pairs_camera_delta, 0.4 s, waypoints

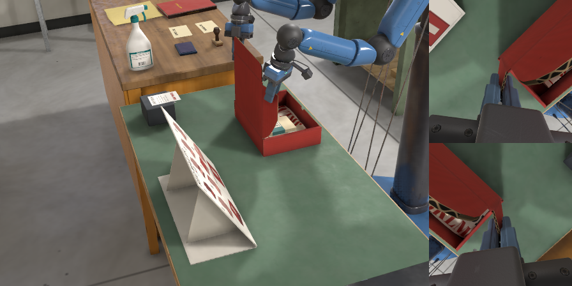R 83 -315 2011, -6 95 32, -94 -16 30, 7. L 178 -147 1747, -18 73 66, 60 -45 66, 7. Base. Camera 1094, -6 -83 -55

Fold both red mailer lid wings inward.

R: position x=+26 y=+6 z=-4 rotation rx=-1.6 ry=+22.7 rz=+19.0 grip=+1 | L: position x=+18 y=-9 z=+18 rotation rx=-0.6 ry=-26.9 rz=-12.2 grip=+1 | base forward=+0 left=+0 turn_left=+0.0
